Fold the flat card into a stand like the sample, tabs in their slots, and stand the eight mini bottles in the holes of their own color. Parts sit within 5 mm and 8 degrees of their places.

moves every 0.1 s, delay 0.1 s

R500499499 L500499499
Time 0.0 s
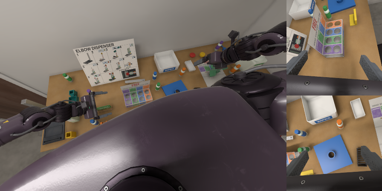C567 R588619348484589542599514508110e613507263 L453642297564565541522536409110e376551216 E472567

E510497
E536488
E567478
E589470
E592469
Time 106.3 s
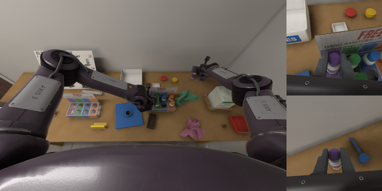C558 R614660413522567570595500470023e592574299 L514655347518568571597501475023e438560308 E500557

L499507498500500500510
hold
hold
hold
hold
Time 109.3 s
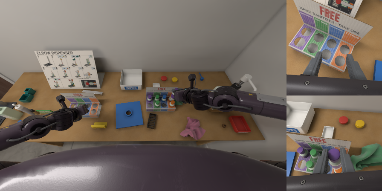C558 R544629340479568571596500528023e628551267 L403646315477577560591496540049e373552221 E500557

R445500493500492500500 L448500487498491500500
R445501493500492500500 L449500487498491500500
R449508494500493500500 L449500486499491499500
R457521494500494500500 L449500486499491500500e506497483
R472530496500495501500 L449500486498491500500e504501487
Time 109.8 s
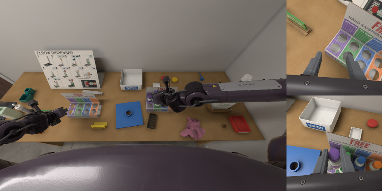C558 R516633336470568567591500541023e611555291 L374646308468579553583497555049e377548208 E500557

R489533497 L451499486498491499500e503500491
R500526498 L451499486498491500500e501502495
R504512499501500500500 L450499487499491500500
L450500486499491500500
L449500485498491500500
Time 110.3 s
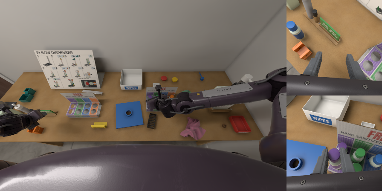C558 R512644336468567567590500543023e607559294 L349646301461580545574498568049e378548205 E500557

L449500486498491499500e497504506
L450500487498491499500e497505509
L456499488499492500500e496503510
L464499489499493500500e496503510
L476499492499495500500
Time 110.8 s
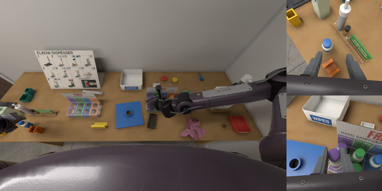C558 R513644336468568567590500543023e607559294 L322647294456582536562499579049e377550208 E500557

L491499496
L499498498500500501500
hold
hold
hold
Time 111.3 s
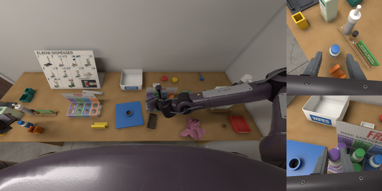C558 R513644336468568567590500543023e607559294 L318647292455583534560500580049e377550210 E500557

hold
R502500500 L502499500
R503501501 L503499499
L503499499
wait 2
R501503500501500501500 L497507502
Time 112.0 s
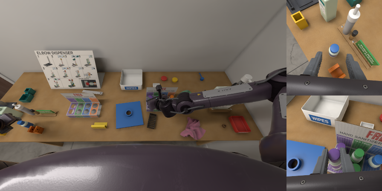C558 R513645337468568567590500543023e607559294 L318647293455583534560500580049e377550210 E500557

R501506501502500502500 L493515505
R501507500e498507500 L491520508
R501506499e500509498 L490521509
R501508499e500511498 L490519508
R501510499501500500500e499511499 L492516505
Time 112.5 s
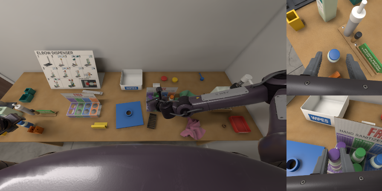C558 R513649337467566568590501543023e607563293 L313658297455583534560500580049e374552222 E500557

R501507498 L497509502
L500502500
hold
L501498499500500500470
hold
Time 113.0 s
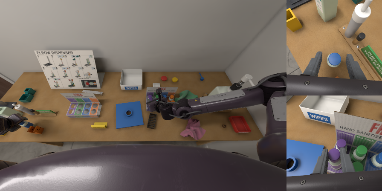C558 R513651337468566568590500543023e607564293 L312661298455583534560500580049e373553225 E500557

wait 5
L501498499500500500495
hold
hold
hold
hold
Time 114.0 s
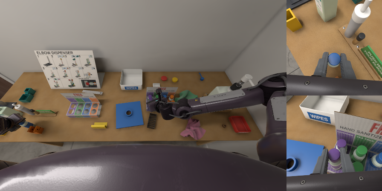C558 R513650337468566568590500543023e607564293 L312661298455583534560500580023e373553225 E500557

hold
R501515499e499515497
R501528499e494523498
R502523499
R501512499500500500511 L501499499
hold
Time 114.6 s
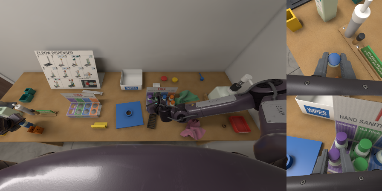C558 R513660337468566568590500543023e604571293 L312661298455583534560500580023e373553226 E500557

hold
hold
R502498498 L502496499
R504488493e510502491 L501485499
R508476488500500500516e519498484 L501471499
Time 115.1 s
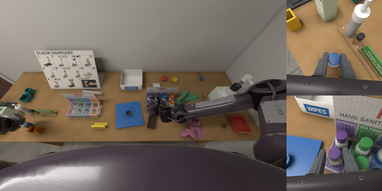C558 R514658336468566568590500543034e607571291 L312658298455583534560500580023e373552223 E500557

R517467488499502500500 L502458498
R526464492498505500500 L502449498
R538474497497507500500 L501446499
R548487500497508500500 L501447500
R552495500496509500500 L503448501
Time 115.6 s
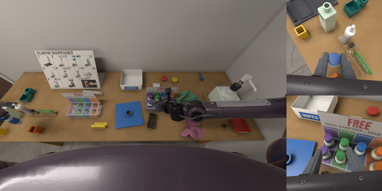C558 R530644333474569568594502534050e622563277 L312632298455583534560500580023e376550211 E500557

R553498498496509499500 L507449501500501500500e504501490
R553499498496509499500 L518455505500503500500
R553500499496508500500 L531464510500506500500
R553500504496509500500 L542479514500508500500
R552500510496509499500 L549491516500509500500
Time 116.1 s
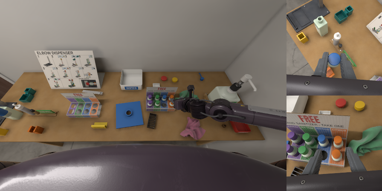C558 R559643334486574566598503517050e632557256 L324611303458583537566500575023e378549207 E500557

R549500516496509499500 L551497518500509500500e499502501
R548500521496510499500 L551500518500509500500e498505503
R545500525496510499500 L551500518500509500500
R543500528496509500500 L551499517500510500500
R540500531496509500500 L551500516500510500500
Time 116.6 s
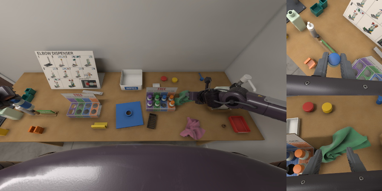C558 R582644345498579562600502501050e633555253 L349611312464583543577500564023e377550207 E500557

R538499533496509499500 L551499516501509499500
R537499534496509499500 L551499517501509499500e493503518
R536499533496509499500e492497527 L551499517500510500500e492504524
R531499528497508499500e491496525 L551499516500510500500e493501527
R524498521498506499500e492498519 L550499516500509500500e493500532
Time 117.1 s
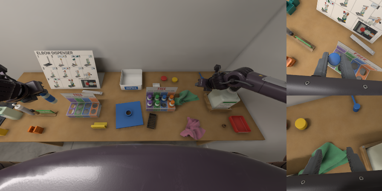C558 R602644364508583555599501484050e629554263 L377611322473582550587500548023e374550215 E500557

R513499510 L550500515500509500500e495502535
L551499515500510500500
L551499514500510500500
L552499513500509499500
R500500499 L553500511500510500500
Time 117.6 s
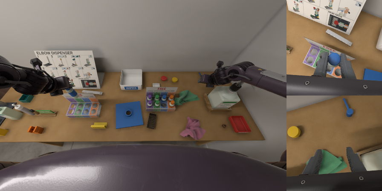C558 R607643368511584553598500480050e627553268 L405611331482583553595500532023e372550234 E500557

L552500509500510500500
L553499507500510500500
L553499505500510500500
L553499502500510500500e518498546
L554499501500510499500e519489546
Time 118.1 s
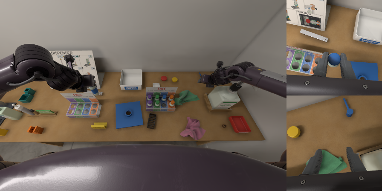C558 R607644368511584553598500480050e627553267 L437611336493583556599500511023e377551263 E500557

L553499499500510499500e524481545
L553499497500510500500e529476543
L553499496500510500500e533472540
L553499496500510500500e538470537
L553499495500510499500e542469532
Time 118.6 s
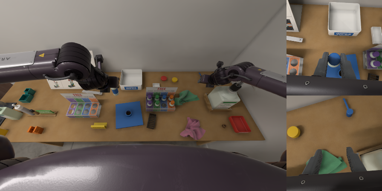C558 R607644368511584553598500480050e627554267 L464611336503583556600500495023e389541282 E500557

L553499495500510499500e544478529
L552499495500510500500e543490527
L552500495500510500500e542497524
L552499495500510499500e541499520
L552499495500510499500e541501517
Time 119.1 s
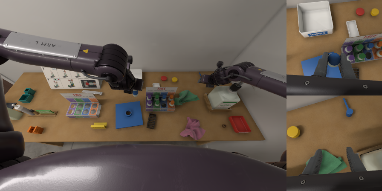C558 R607644368511584553598500480050e627553267 L497611334514583554597500474023e417530300 E500557

L552503496500510499500e541504515
L551508496501509499500
L547516498501509499500
L543525500500508500500
L537533502500506500500e532529508
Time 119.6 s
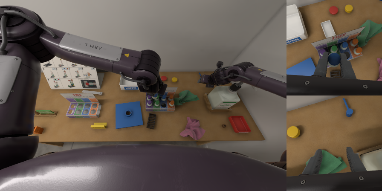C558 R606644368511584553598500480050e626554267 L522617334522583551591500459023e435533307 E500557

L532538503500505499500e528530506
L529541503500504499500
L526541503501504500500
L516538501
L506531501
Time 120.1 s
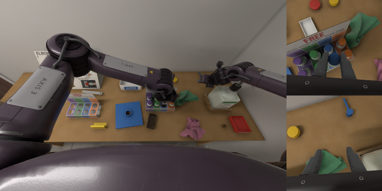C558 R606644368511584553598500480050e626553267 L539639336527583549588501452023e452548309 E500557

L500518500500500499500
L498505499
hold
hold
hold
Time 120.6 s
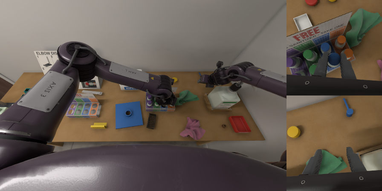C558 R606644368511584553598500480050e627553267 L540646336527583549587500452023e454553309 E500557

hold
hold
L498499499
R498498499 L497499499
L497499499
hold
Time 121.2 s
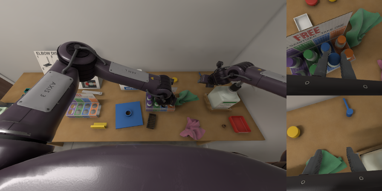C558 R606644368511584553598500480050e626553267 L540646336527583549588500452023e454553309 E500557

hold
R499499498
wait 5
L498502499
L498507499
L498511499
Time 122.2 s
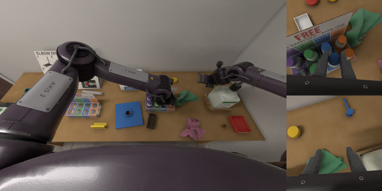C558 R606644368511584553598500480050e626553267 L539647336527583549588500452023e454554309 E500557

L499512499
L499508499
hold
hold
hold
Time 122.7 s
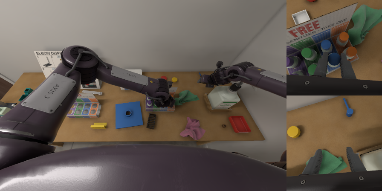C558 R606644368511584553598500480050e626553267 L539651336527583549588500452023e454556309 E500557

L499513499
L499526499
L499523499
L499511499500500500510
L499504498
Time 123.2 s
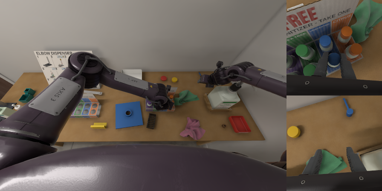C558 R606644368511584553598500480050e626553267 L539660336527583549588500452023e456561308 E500557

hold
hold
hold
hold
L498497499
L496487495
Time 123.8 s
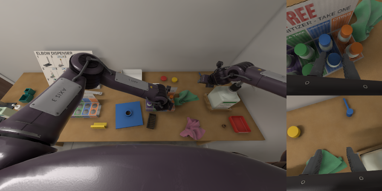C558 R606644368511584553598500480050e627553267 L539660336527583549587500452033e456561308 E500557

L493476490500500500516
L484467488e484479504
L474465488e476475504
L462474490
L454485492
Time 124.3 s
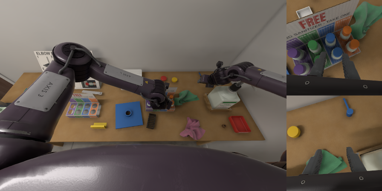C558 R606644368511584553598500480050e626553267 L531646331527583549587500451042e443550309 E500557

L450492493
L449495492
R499499499 L449496491e453488488
L450495492e453488484
L450496492e452489479
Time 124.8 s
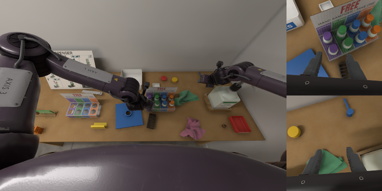C558 R606644368511584553598500480050e627553267 L507642327527583549588500452049e423545305 E500557

L451496492e447498472
L459496493e451505469
L468497495e461510472
L482499497e479507483
Le494504495
